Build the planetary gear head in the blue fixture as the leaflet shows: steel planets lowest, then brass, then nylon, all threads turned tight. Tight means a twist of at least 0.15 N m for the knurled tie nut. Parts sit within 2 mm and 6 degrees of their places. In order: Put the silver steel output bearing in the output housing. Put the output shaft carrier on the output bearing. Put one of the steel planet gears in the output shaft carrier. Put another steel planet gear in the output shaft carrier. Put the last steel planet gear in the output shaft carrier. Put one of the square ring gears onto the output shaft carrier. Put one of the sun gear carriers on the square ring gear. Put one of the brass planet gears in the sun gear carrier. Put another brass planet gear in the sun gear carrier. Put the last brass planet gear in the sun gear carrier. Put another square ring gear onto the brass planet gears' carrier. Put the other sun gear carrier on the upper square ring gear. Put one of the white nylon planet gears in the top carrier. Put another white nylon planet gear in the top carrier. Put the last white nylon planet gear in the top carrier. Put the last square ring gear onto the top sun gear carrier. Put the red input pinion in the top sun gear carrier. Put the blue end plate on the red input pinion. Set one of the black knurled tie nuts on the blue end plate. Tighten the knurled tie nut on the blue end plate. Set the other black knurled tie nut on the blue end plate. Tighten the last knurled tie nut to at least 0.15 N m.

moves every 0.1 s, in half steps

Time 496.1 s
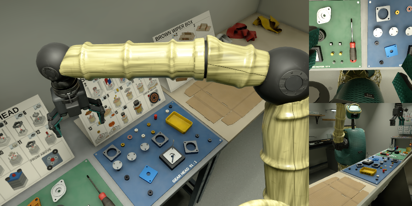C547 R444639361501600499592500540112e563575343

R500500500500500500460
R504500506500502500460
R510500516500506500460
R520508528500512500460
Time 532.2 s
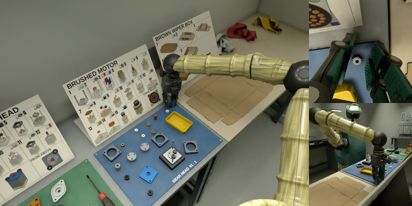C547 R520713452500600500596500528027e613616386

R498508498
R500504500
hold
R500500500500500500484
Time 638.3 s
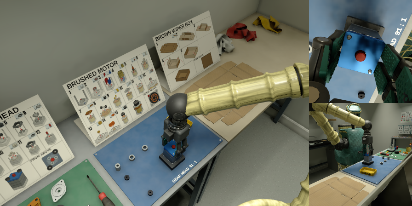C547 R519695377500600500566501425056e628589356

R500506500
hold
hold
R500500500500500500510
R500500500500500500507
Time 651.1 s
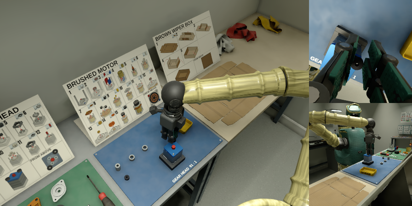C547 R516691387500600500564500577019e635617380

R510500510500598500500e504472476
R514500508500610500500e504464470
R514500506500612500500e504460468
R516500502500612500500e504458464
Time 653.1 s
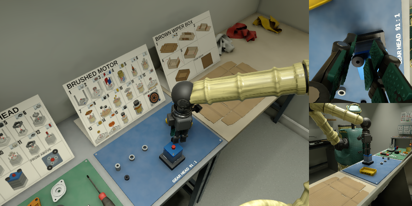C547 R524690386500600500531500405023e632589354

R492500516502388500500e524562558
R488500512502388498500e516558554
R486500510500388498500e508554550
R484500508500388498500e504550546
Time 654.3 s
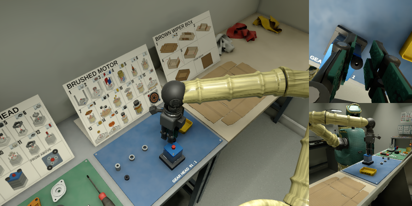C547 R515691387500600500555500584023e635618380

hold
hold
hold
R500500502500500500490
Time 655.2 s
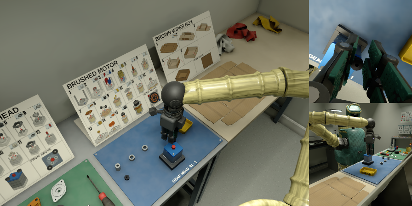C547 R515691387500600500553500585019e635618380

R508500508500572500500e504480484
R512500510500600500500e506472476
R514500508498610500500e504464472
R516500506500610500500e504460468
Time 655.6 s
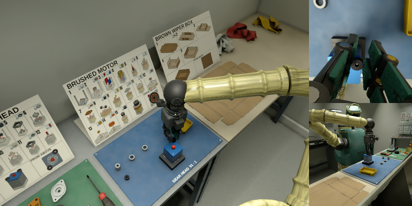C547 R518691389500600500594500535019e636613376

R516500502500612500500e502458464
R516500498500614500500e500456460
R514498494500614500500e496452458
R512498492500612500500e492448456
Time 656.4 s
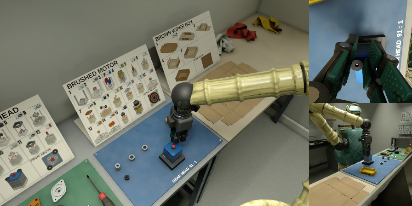C547 R524692386500600500523500403019e632591356

R498498490500574502500e472452454
R498498496500542502510e476464464
R498498500500518500503
R498496500500506500504
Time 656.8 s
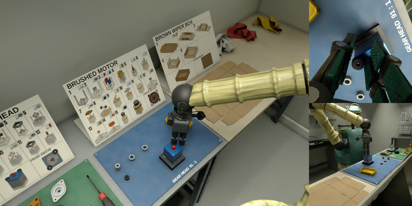C547 R524691384500600500487500401025e628584349

R500492500
R500488502502482500500
R498492508502442500500e524532532
R496498514500408500500e534556556
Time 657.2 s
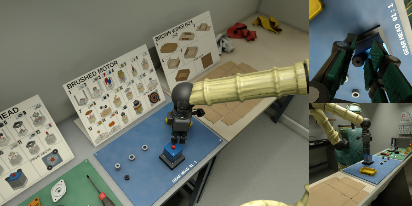C547 R523690385500600501505501400024e630586351

R496502518500394498500e532564562
R492500516500390498500e524560558
R488500510500388500500e516556554
R486502508500388500500e510552550
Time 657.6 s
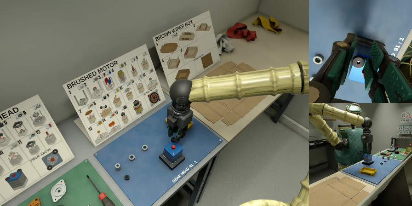C547 R522690388500600500575500434024e635599363

R484500508502386500500e504550546
R482500504502388500500e500548542
R482500500500388498500e498544538
R482500496500386498500e494542536
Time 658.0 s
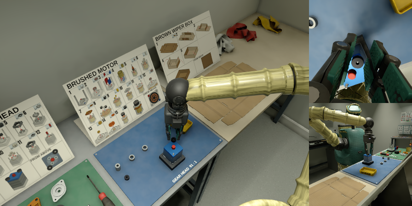C547 R519690389500600500599500512024e636609373

R482500492500386500500e496540534
R486502490500390500500e496536530
R490506490500414500500e496530524
R494510494500446500500e498522516
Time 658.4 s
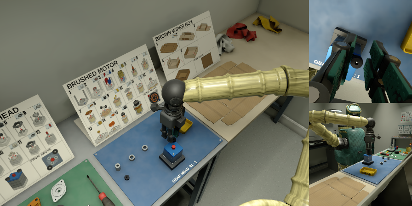C547 R516690388500600500563500578024e635617379

R498508496500472500500e500512508
Re500504502
hold
hold
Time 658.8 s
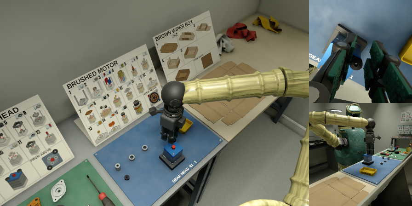C547 R515691387500600500553500585024e635618380

R498500500500500500490
hold
hold
hold
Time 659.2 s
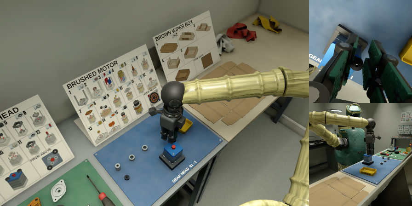C547 R515691387500600500552500585019e635618380

R502498502502516500494
R506498506500556500500e502482488
R510500508500592500500
R512500508500608500500e502464472
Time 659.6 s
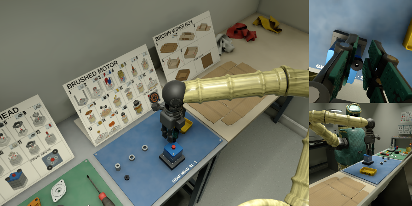C547 R516691388499600500580501560019e635614377

R514498504500612500500e504464468
R516498502500612500500e502460466
R516498498500612500500e500456462
R514500494498612500500e498454460
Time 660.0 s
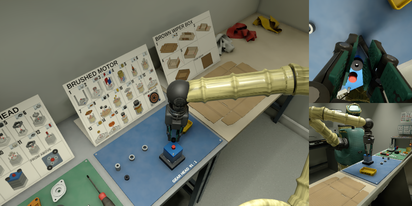C547 R520692389500600501598500481019e636606370

R512500492498612500500e494452456
R510498488500614500500e488446452
R508498486500616500500e484442448
R506498484500616500500e476438444
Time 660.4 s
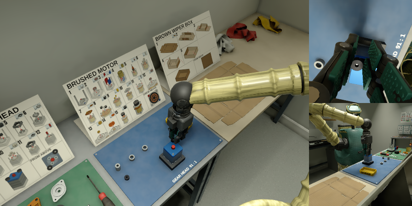C547 R523692387500600500552500415019e634595360

R502498482500614502500e470436440
R498498486500588502500e470448448
R498498492500556502510e474460460
R498498498500526500503e484478476
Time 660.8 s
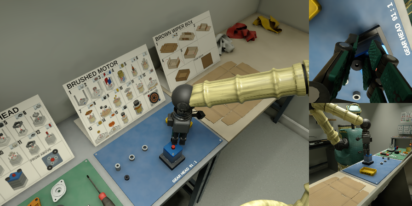C547 R524692384500600500490500400023e628584350

R498498500500508500500
R500494500500502500495
R500488500500496500500
R498490504500460500500
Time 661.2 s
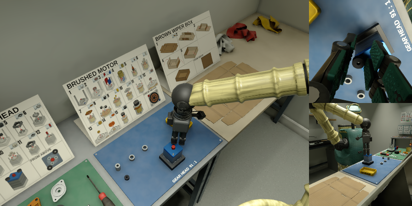C547 R524690384500600500487500401024e628583348

R498496512500420500500e530546548
R496500518500396500500e536562562
R494502518500390500500e528564562
R488500512502386498500e518560556
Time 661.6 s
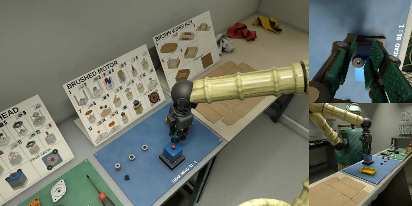C547 R523690387500600500553500415024e634595359

R486498510502388498500e512554552
R484500508500388500500e506552548
R482500506500386500500e502548544
R482500502500386500500e498546542
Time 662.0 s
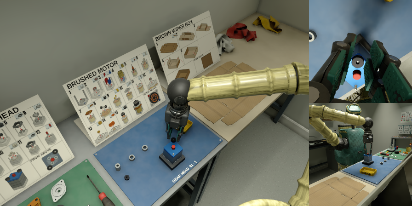C547 R520690389500600500599500484024e636606370

R482500498500388498500e496542538
R482502494502386500500e494540536
R484504490500388500500e496540532
R488504488500402500500e496534526
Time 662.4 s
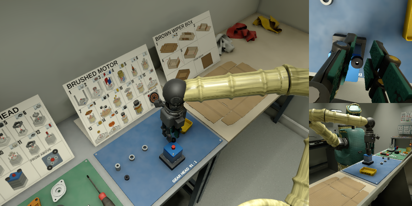C547 R516690388500600500578500562024e635614377

R492508492500432500500e498524518
R496508496500462500500e498514512
R500504496500484500500e498506504
R500500498
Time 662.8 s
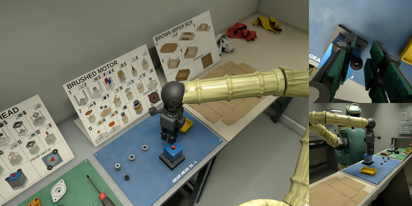C547 R515691387500600500553500585024e635618380

hold
hold
R500500500500500500489
hold
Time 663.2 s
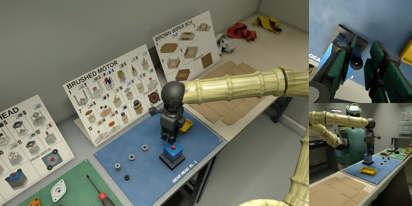C547 R515691387500600500553500585024e635618380

hold
hold
R500500502500520500500
R504500506500560500500e500482488
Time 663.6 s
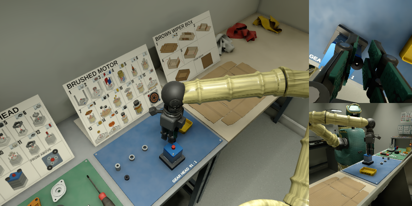C547 R515691387499600500557500582019e635617379

R510500510500594500500
R512500508500608500500e502464472
R514500506500612500500e502464470
R516500502500614500500e502460466
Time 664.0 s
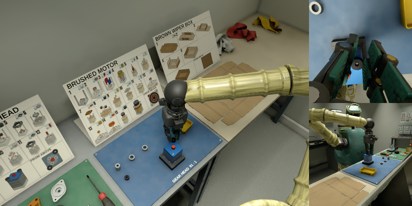C547 R518691389499600500598501521019e636610374

R516500498500614500500e500456462
R514500494500612500500e496452458
R512500492498614500500e492450454
R510500490498614500500e488446452
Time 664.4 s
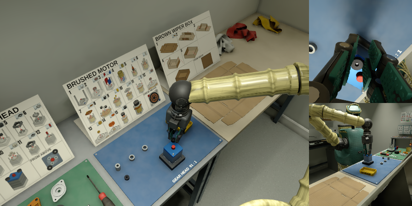C547 R522691388500600500581500441019e636601365

R508500486500614500500e482442448
R506498484500616500500e474436442
R502498484500612500500e468438440
R498498488500584500500
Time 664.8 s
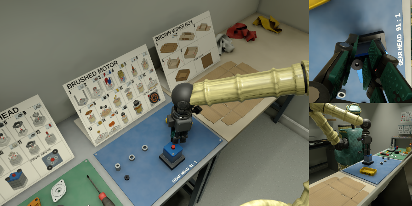C547 R524692385500600500511500401019e631588354

R498498492500552500510
R498498498500524502503
hold
R500494500500502500500
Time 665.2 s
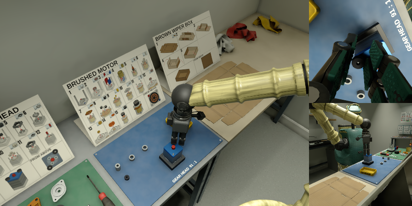C547 R523691384499600500486500401022e628584349

R500490500500494498500
R498492506502456498500
R498496512502416500500e530544546
R496500518500392500500e536562562
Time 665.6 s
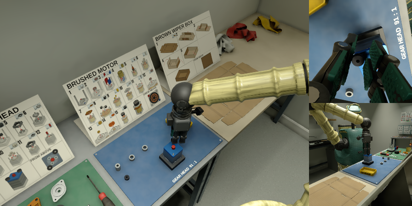C547 R523690385500600500517500401022e631588353

R494502518500384500503e528566562
R488500514500384498500e518560558
R484500510500388498500e510554552
R484500508500388500500e506552548
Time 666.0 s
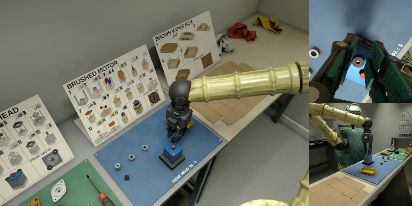C547 R521690388500600500585500448025e635601365

R482502504500388500500e504548544
R482500500502386500500e500544540
R482500496502388500500e496542536
R482500494500386500500e496540534
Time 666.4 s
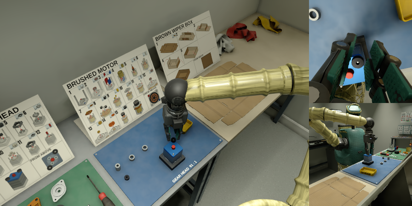C547 R517690389500600500596500528025e635610374

R486502490500386498500e494538532
R488506490500406498500e496532526
R492508492500438500500e498524518
R496508494500468500500
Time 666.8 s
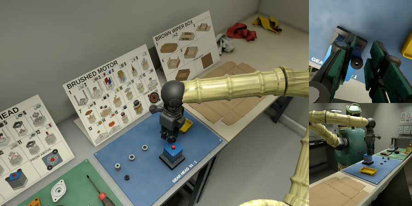C547 R515691387500600500557500582025e634617380

R500504496500488500500
hold
hold
R500500500500502500488
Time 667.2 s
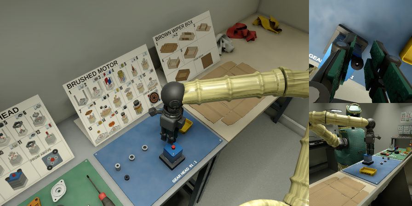C547 R515691387500600500553500585025e634618380

hold
hold
hold
hold
R502500504500526500500
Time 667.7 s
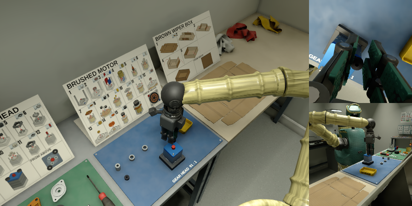C547 R515692387500600500553500585019e635618380

R506500508500566500500e502480484
R510500510500598500500e504472478
R514500510500612500500e504464470
R514500506500614500500e504458466
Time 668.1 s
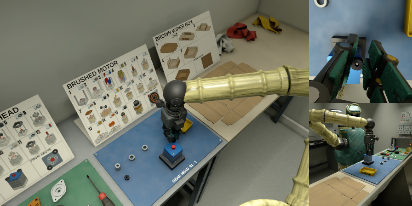C547 R517692389500600500593500536019e635612375

R516500502500614500500e502456462
R516500498500618500500e500452460
R514498494500616500500e496450456
R512498492500614500500e490448454
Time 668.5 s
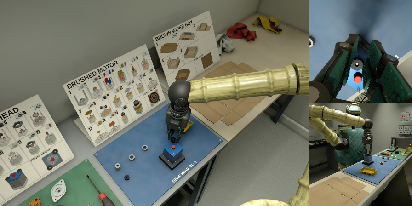C547 R521692389500600500589500454019e636603367

R510498488500616500500e486444450
R506498488500596500500e484450456
R502498492500564500510e486466468
R500498496500532500503
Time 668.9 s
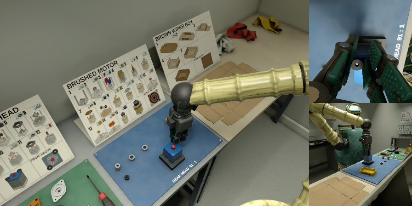C547 R523692386500600500539500408021e633593358

R498498500500512500500
R498496500500502500496
R498490500
R498490504500476500500
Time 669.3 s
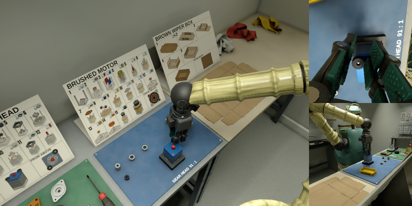C547 R523691386500600500534500406024e633592357

R496494508500440500500e516532530
R492500512500414500500e518548544
R488502512500402500500e512552548
R486500508500398500500e508548544
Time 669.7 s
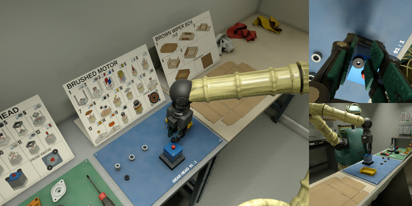C547 R522690389500600500579500439024e636600365

R484498504502396498500e504544542
R484500502502396498500e500542538
R484500500500398500500e498540536
R484500496500396500500e498538534
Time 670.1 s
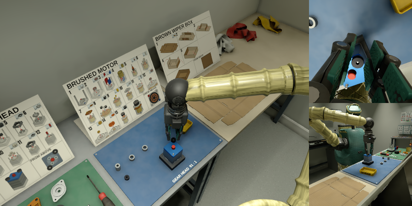C547 R518690389500600500599500511024e636609373

R484502494500398500500e496536530
R488506494500416500500e494530524
R492508494500444500500e496520516
R496508496500472500500e498510510
